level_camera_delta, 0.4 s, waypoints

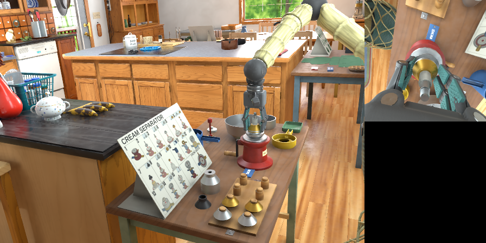R 264 500 1287, 0 100 0, -90 0 44, 54. Base. Camera 668, -2 34 94, 100 7 0

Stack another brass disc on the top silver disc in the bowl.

R500501500501500501513 B500500500
